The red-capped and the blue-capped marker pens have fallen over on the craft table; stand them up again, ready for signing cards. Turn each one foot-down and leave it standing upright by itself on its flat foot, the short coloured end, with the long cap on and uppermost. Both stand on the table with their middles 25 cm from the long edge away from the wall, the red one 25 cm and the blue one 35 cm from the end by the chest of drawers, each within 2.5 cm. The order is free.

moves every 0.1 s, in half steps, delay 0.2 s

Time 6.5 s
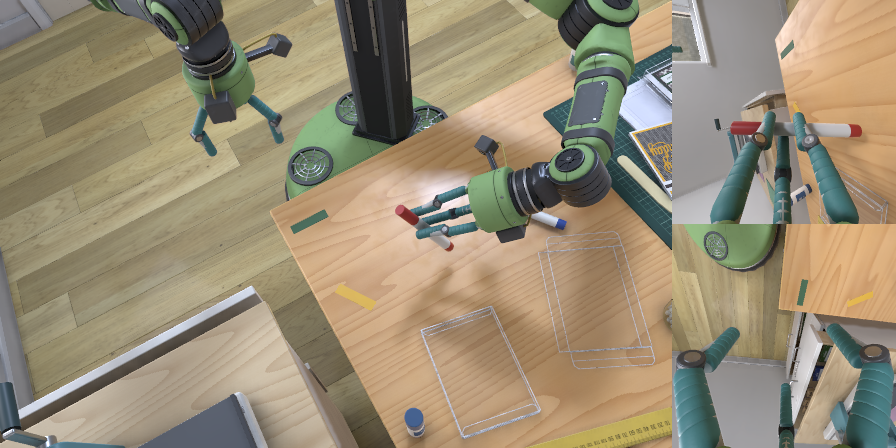C561 R439667383500600500592500460102e393627434 L505696356410542504539578549024e572667422

L555516512501502549500
L547522511501502549500e458570499
L533524510501502543500
L521520508502502535500
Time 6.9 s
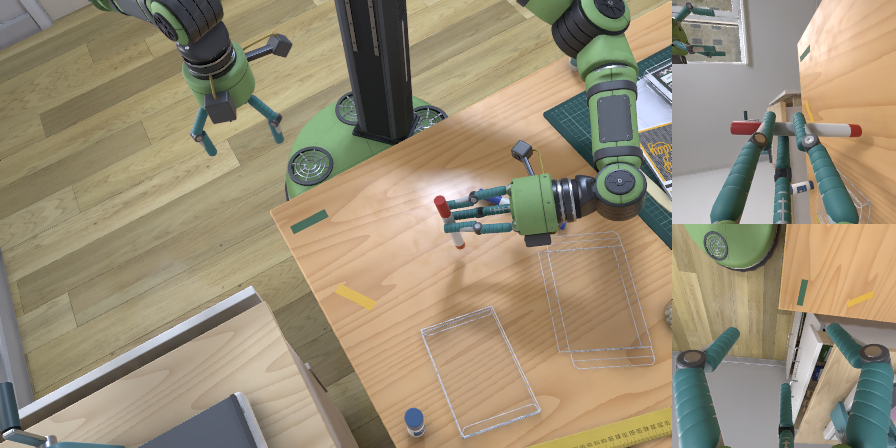C561 R439667383500600500592500460102e393627434 L515698358401516505517586549024e569675424

L509514505
hold
hold
hold
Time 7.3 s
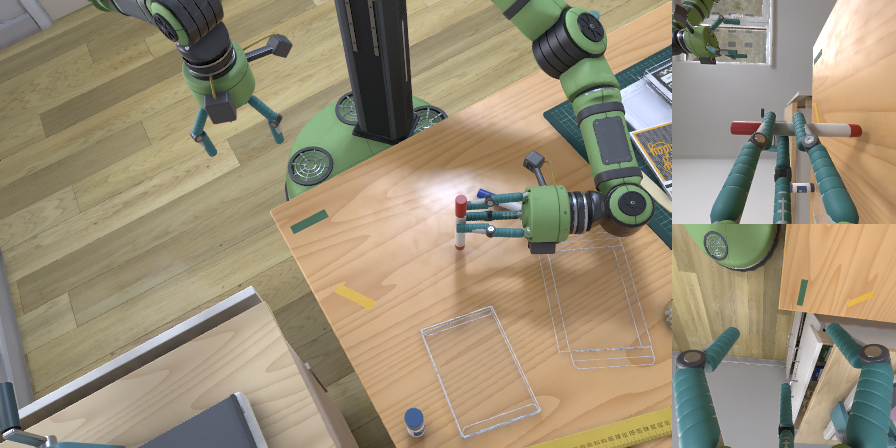C561 R439667383500600500592500460102e393627434 L517700359400501506504587549024e563682422

hold
L500508500
L500516500
L502522501
L501520498
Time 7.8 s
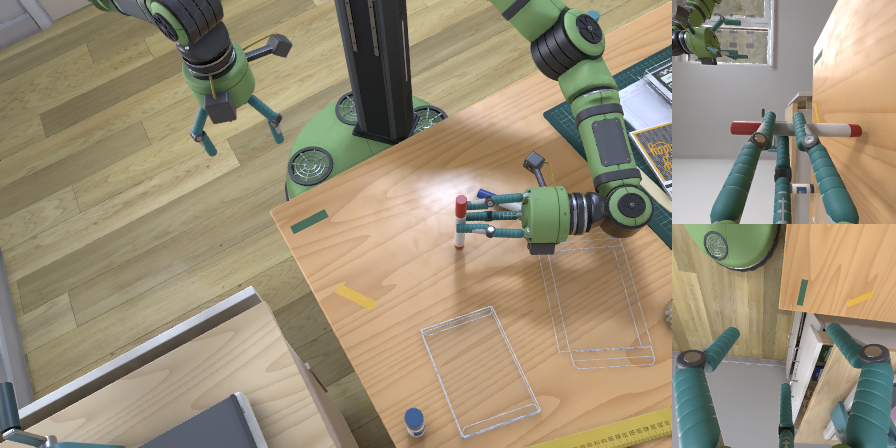C561 R439667383500600500592500460102e393627434 L517701359400501506504587550024e563682422

hold
L500506500
hold
hold
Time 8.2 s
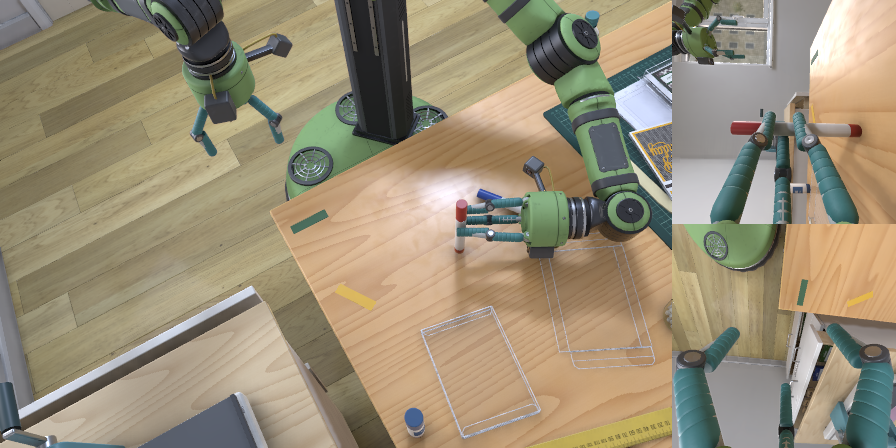C561 R439667384500600500592500460102e393627434 L518703359400501506504587549024e561683421

L500504500
L500504500501500498500
L500504500501500498529
hold
hold
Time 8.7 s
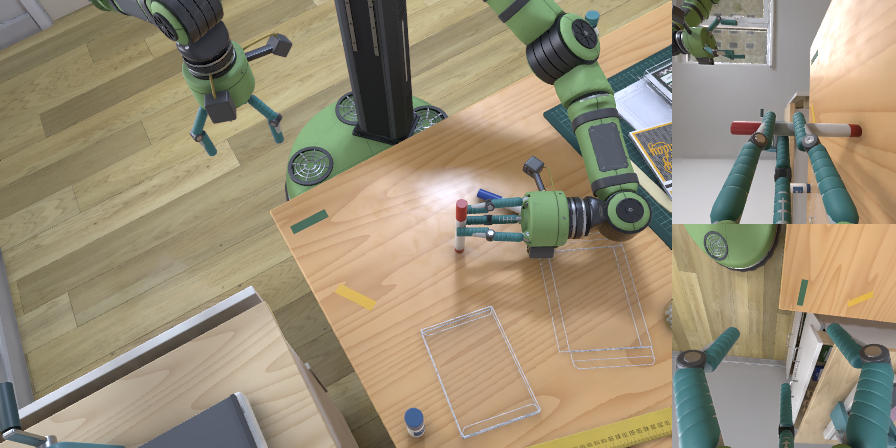C561 R439667384500600500592500460102e393627434 L518703359400501506504587549028e562683421

hold
L502498501
L511496500
L522492498498500499500
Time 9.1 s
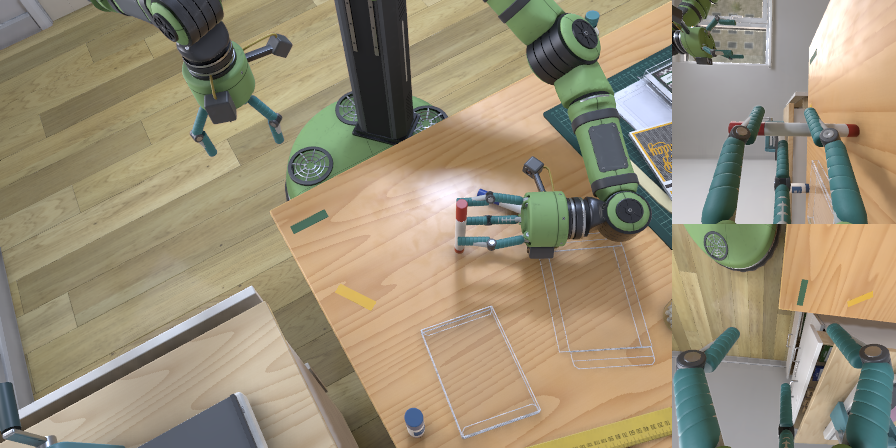C561 R439667383500600500592500460102e393627434 L518704359400502506504587549053e562683421

L539490499496502492500
L549490501494504483500
L552494509491508471500
L547500517489510462500
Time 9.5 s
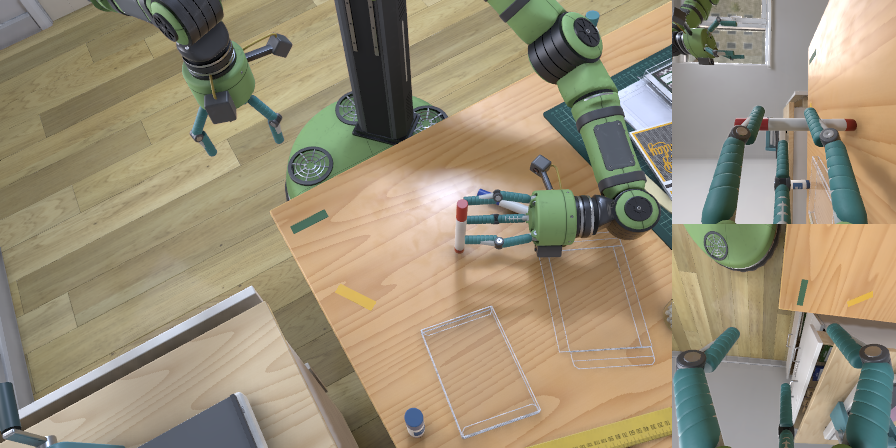C561 R439667383500600500592500460102e393627434 L522703359400505506507587548054e563680420

L538508523485512454500
L531512524485512449500
L525512524485512449500
L521512523485512449500
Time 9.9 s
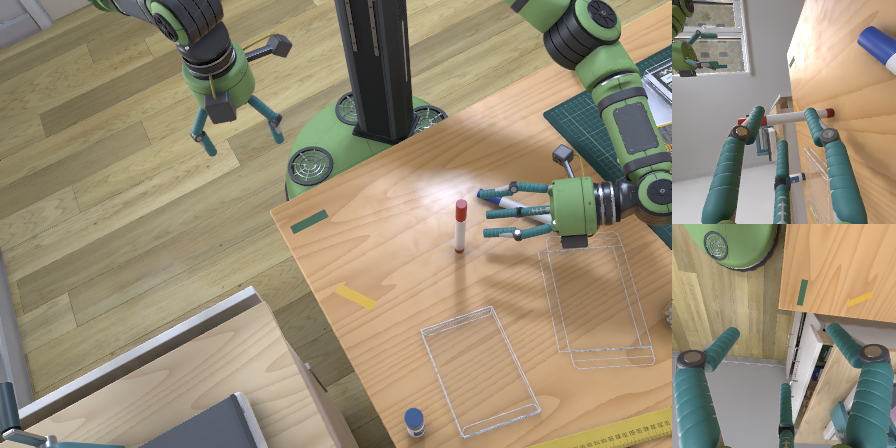C561 R439667383500600500592500460102e393627434 L529703362404528511529586541053e569673422

L519514524485512449500
L518514521486512452500e539424521
L518514521486512452500e535414520
L518514521486512452500e529422515
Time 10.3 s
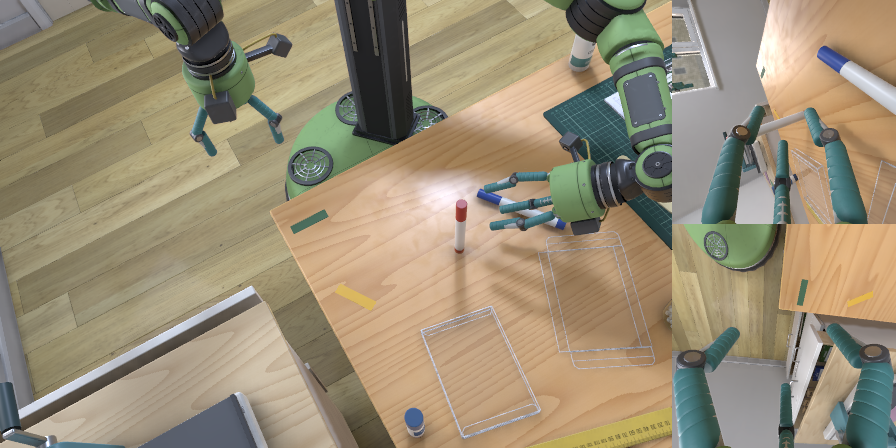C561 R439667383500600500592500460102e393627434 L532705365416553513554577532053e576663427

L515514523485514449500e523446524
L513514522485514449500
L515512523485512449500
L516512521484512451500
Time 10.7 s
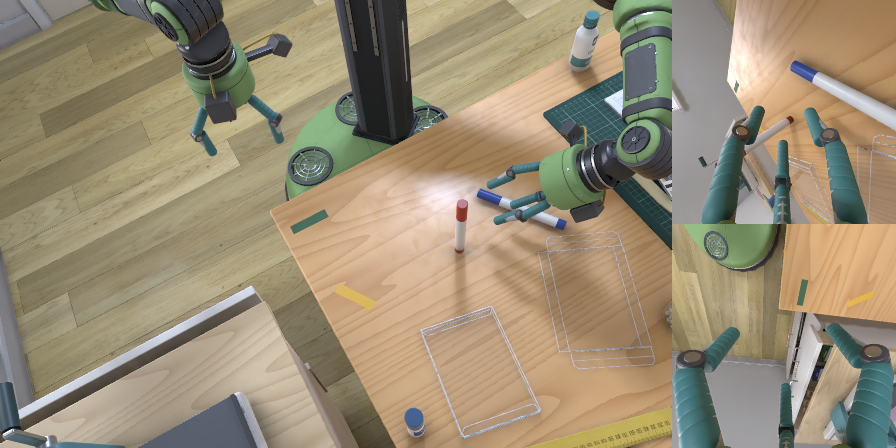C561 R439667383500600500592500460102e393627434 L535708369435575513575562522053e580654430

L518512521484510451500
L518512520484512451500
L518512520485512449500
L516512519485512449500
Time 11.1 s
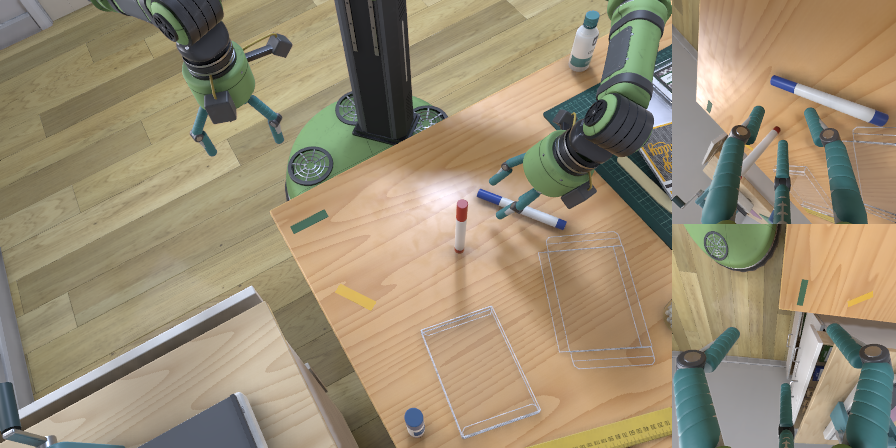C561 R439667383500600500592500460102e393627434 L537710372458590510590541512053e582655434

L516510519487512450500
L513508518486510452500
L512506513487510459500
L507504509489508466500
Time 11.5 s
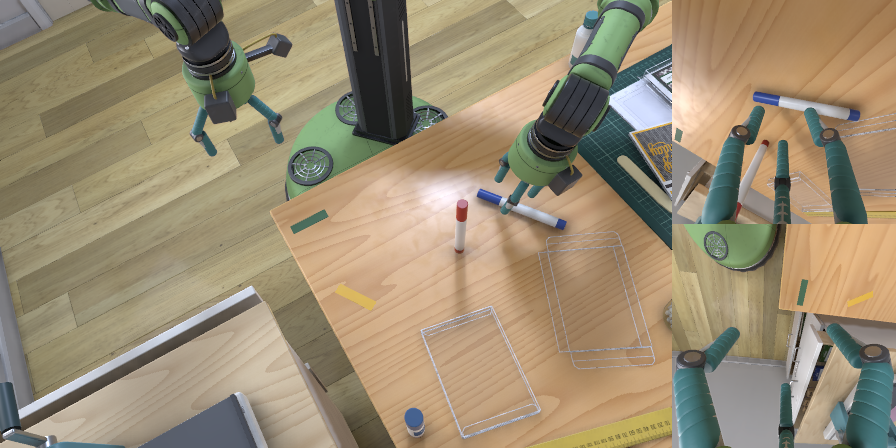C561 R439667383500600500592500460102e393627434 L540711375484599505599516504053e582655434

L505502504493506478500
hold
hold
hold
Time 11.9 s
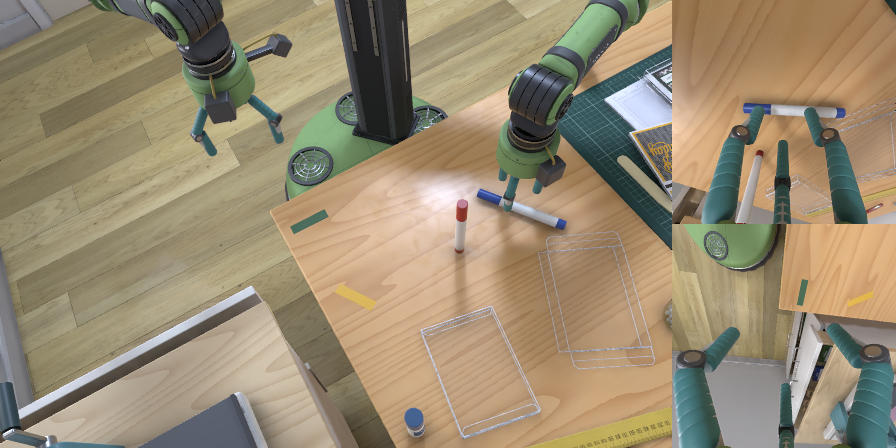C561 R439667383500600500592500460102e393627434 L541712376499600500600501500053e582653433

hold
L500522500
L500540500
L502554501
L502554501
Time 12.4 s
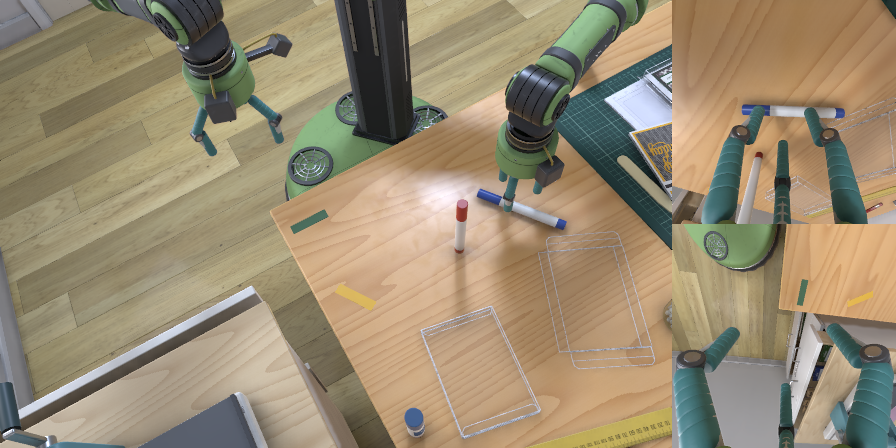C561 R439667384500600500592500460102e393627434 L541714377500600500600500500053e582652433

L502542501
L500530500
hold
hold
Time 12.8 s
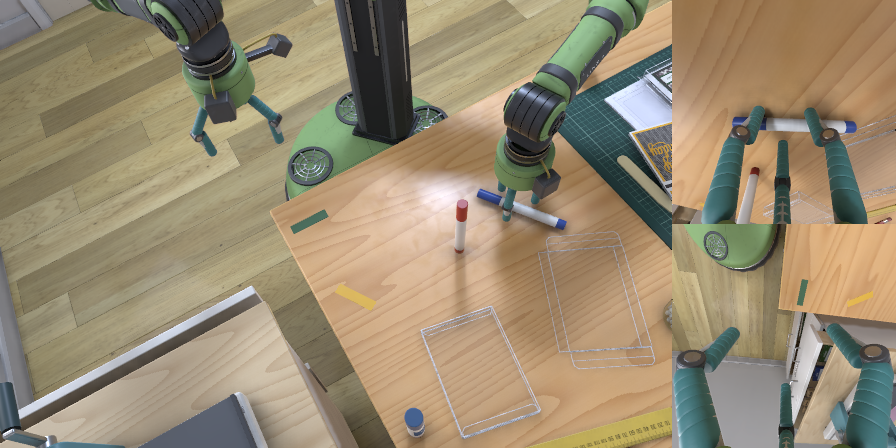C561 R439667383500600500592500460102e393627434 L541721377500600500600500500054e582652432

hold
L500502500500500500468
hold
hold
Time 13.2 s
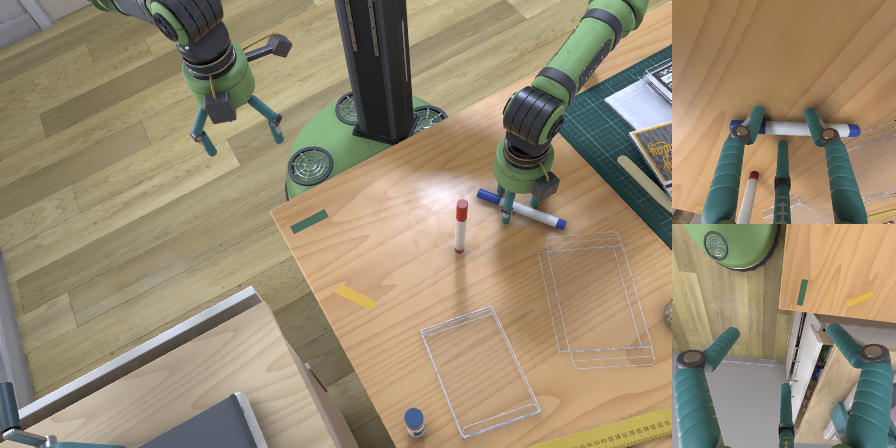C561 R439667383500600500592500460102e393627434 L541722376500600500600500500052e582651432

hold
L500500500
hold
L500500500500500500495
hold
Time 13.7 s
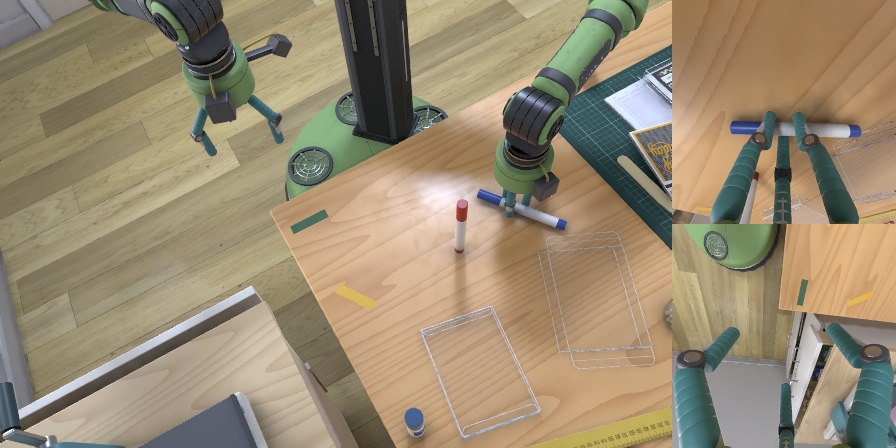C561 R439667383500600500592500460102e393627434 L541722376500600500600500500025e582651432

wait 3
L500490500501498503500
L498478499502498507500e503510510
L498460499504494517500e506518519
L497446501507494526500
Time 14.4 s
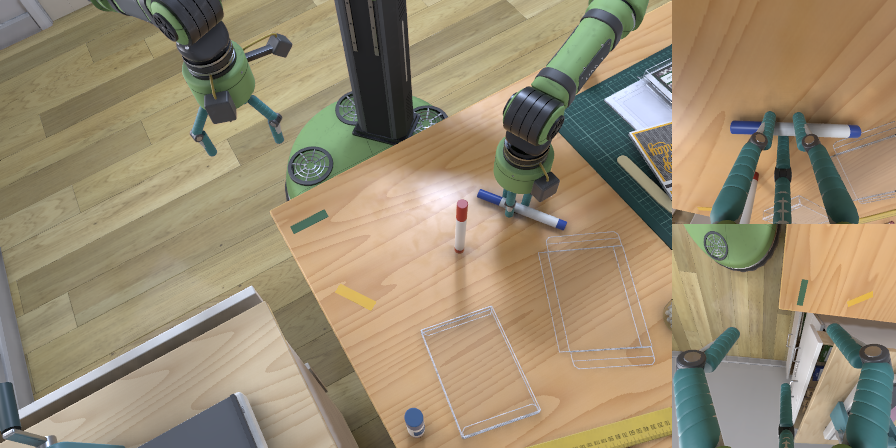C561 R439667383500600500592500460102e393627434 L541722377499600500600501500024e582652432

L497442501509490538500
L496444499512488543500
L497450497512488547500
L498456495514488548500
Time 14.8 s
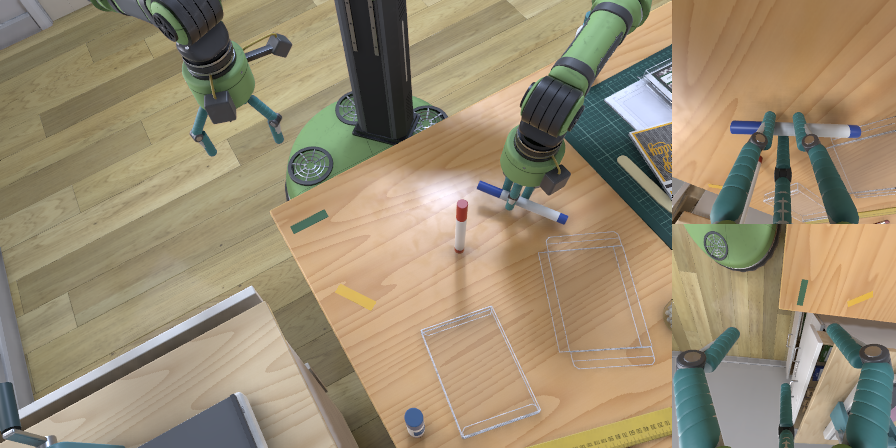C561 R439667383500600500592500460102e393627434 L540714377485599503599515504024e583657437

L498462493513488550500
L498464493513486550500
L499466491513486550500
L501468492514486548500
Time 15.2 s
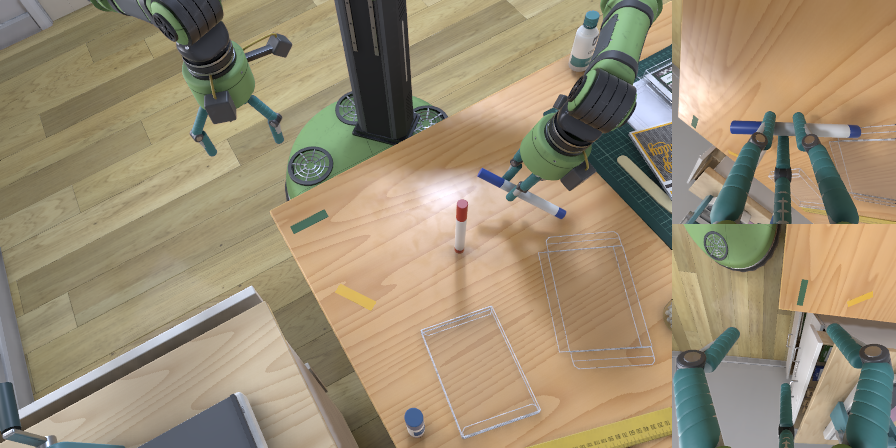C561 R439667383500600500592500460102e393627434 L540707376459591508591540513024e582661438

L501470492514486548500
L501472492512486547500
L501472492512486549500
L501474492512488549500e493514495
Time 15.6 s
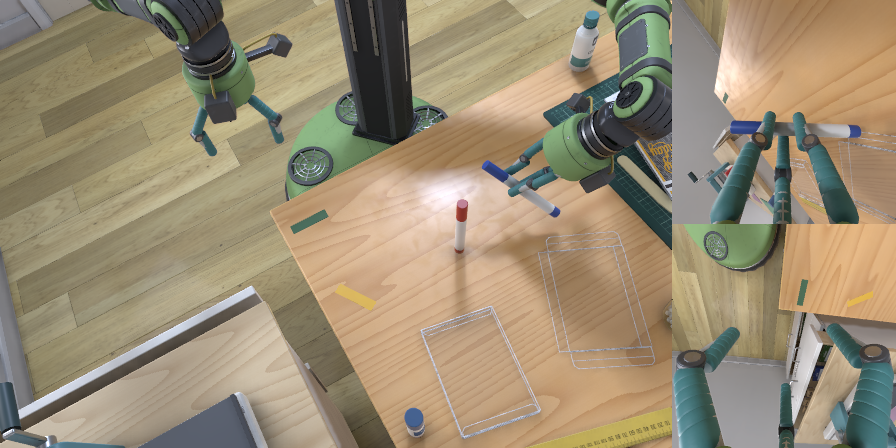C561 R439667383500600500592500460102e393627434 L540702374436576511576561523024e581664438

L502476490513488550500
L502480490514488548500
L504482489514486548500
L503486491514486548500
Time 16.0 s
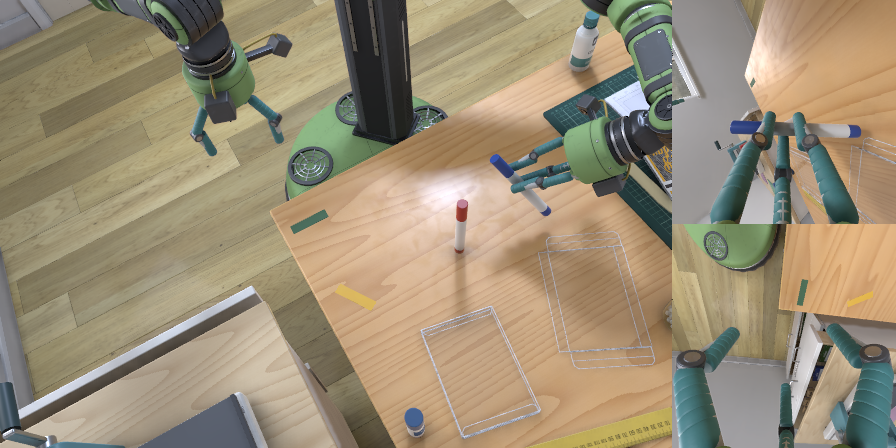C561 R439667383500600500592500460102e393627434 L540698373417556510555577532024e580666437

L503496491513486550500
L503504491512486549500
L503516493512486549500
L502522494512488547500
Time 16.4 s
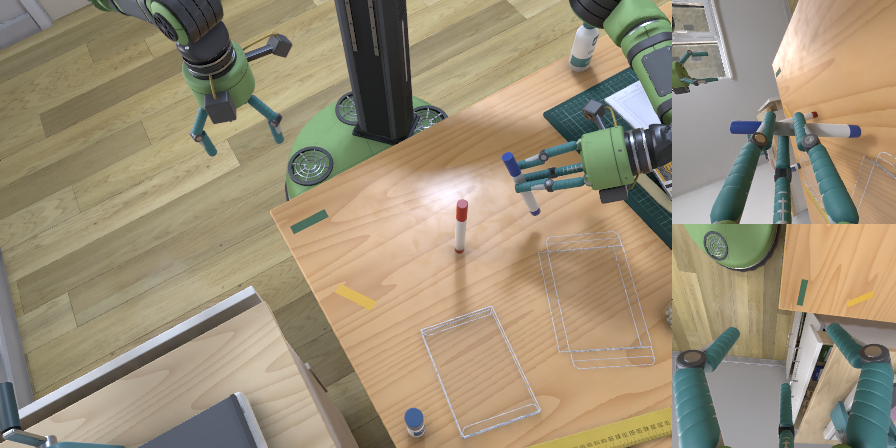C561 R439667384500600500592500460102e393627434 L541696372405531506531585542024e577672435

L500524496513490541500
L500520496510492531500
L499512497506494519500
hold
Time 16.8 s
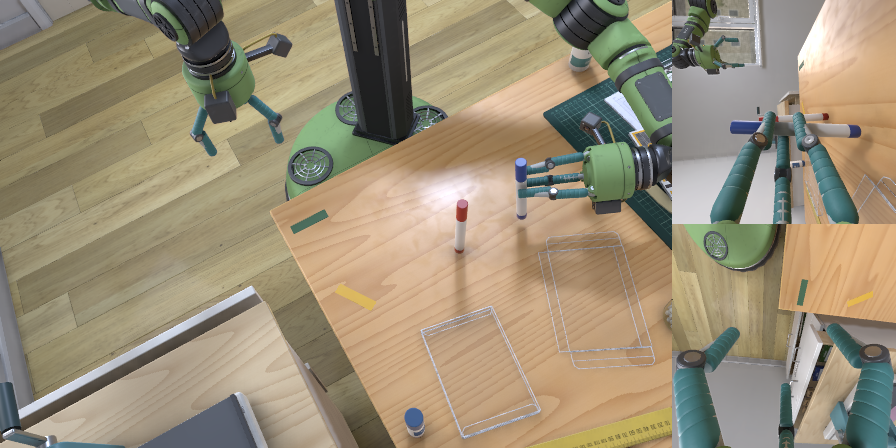C561 R439667383500600500592500460102e393627434 L541699371400506501506587548024e571680432

hold
hold
L501508498
L501516498
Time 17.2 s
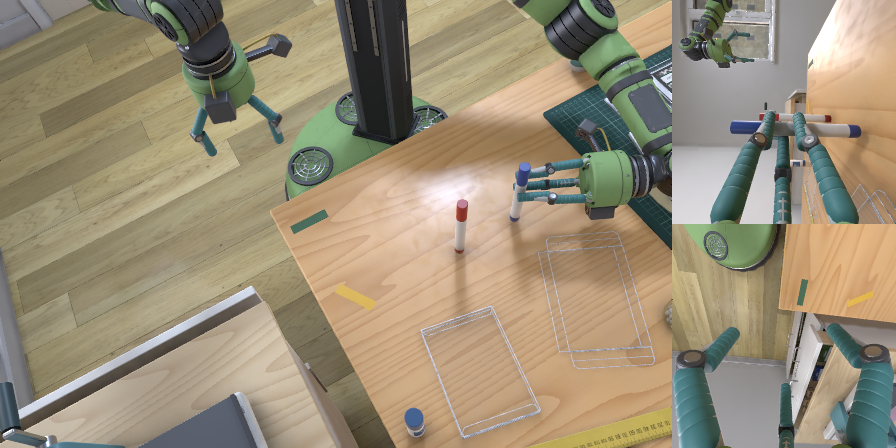C561 R439667383500600500592500460102e393627434 L541700370400500499500587550024e570681432

L500522500
L500520500
L500514500
hold
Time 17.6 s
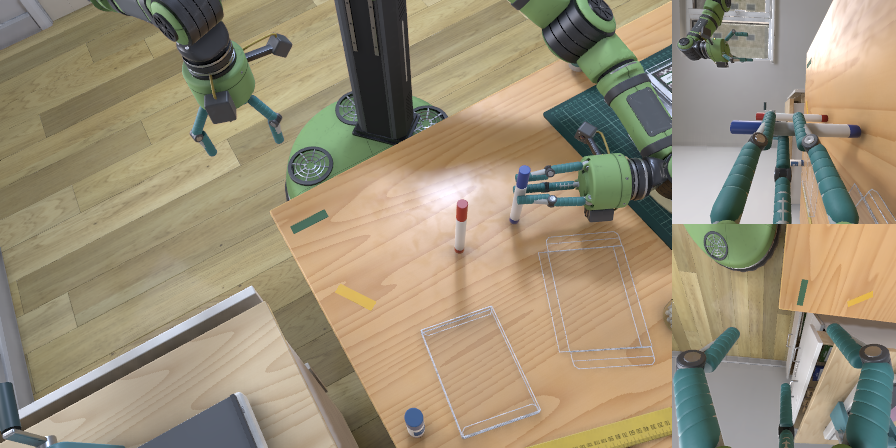C561 R439667383500600500592500460102e393627434 L541703370400500499500587550024e569682431

hold
hold
hold
L500504500500500500529
hold
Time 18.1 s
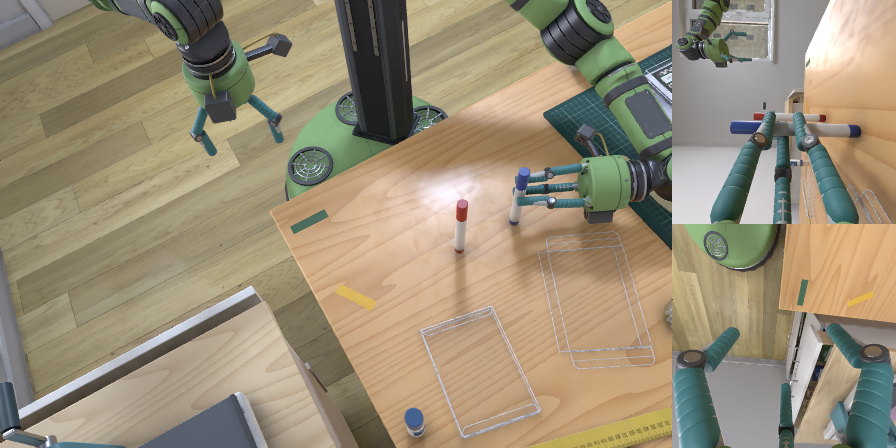C561 R439667384500600500592500460102e393627434 L541703370400500499500587550024e568682430

hold
hold
hold
hold
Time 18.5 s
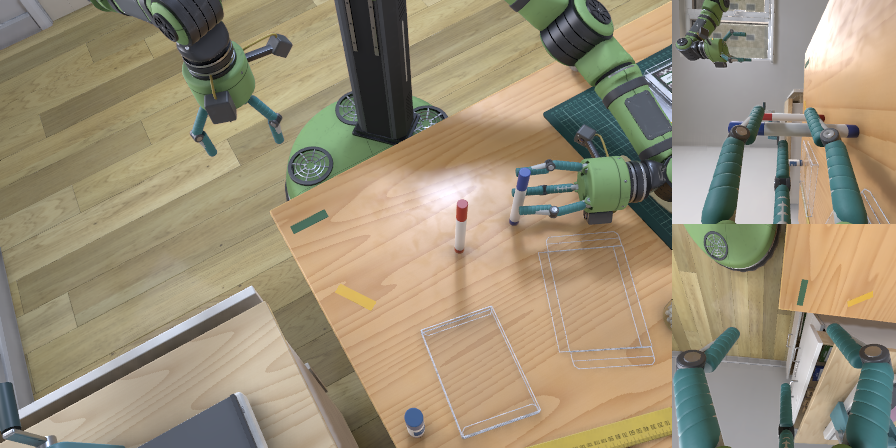C561 R439667383500600500592500460102e393627434 L541704370400500499500587550053e568682430

L506500500500500494500
L517500500501498485500
L537496499502496473500
L562490500501496462500
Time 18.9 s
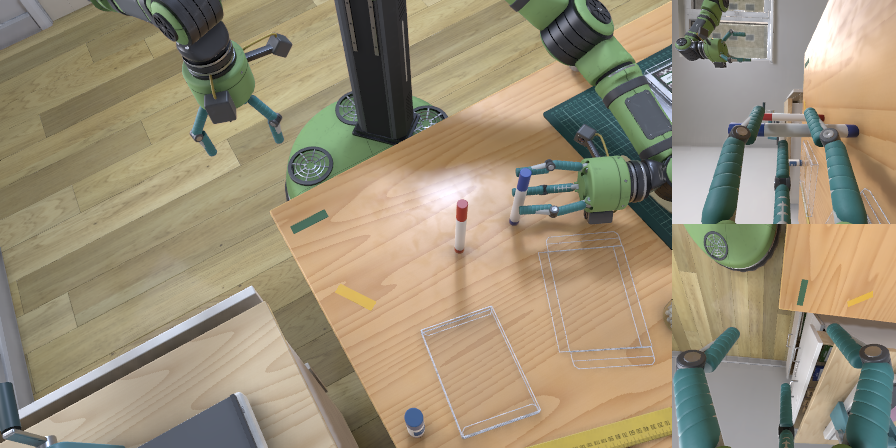C561 R439667383500600500592500460102e393627434 L542704370400503499502587550053e569682431

L581478500502494454500
L590466499502494449500
L581462500501494451500
L560464499501496458500
